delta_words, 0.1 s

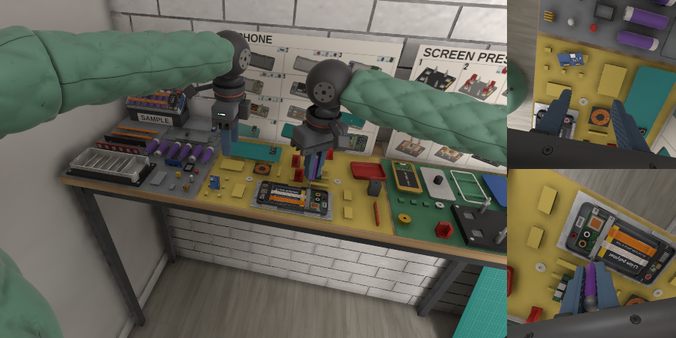R 147 418 530, 0 100 1, -89 1 -45, 13. L -44 391 595, 0 100 0, 21 0 98, 51. Camera 488, 2 62 79, 100 -3 0

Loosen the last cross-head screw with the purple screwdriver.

R down 4 ccw 18 close 12 L right 0
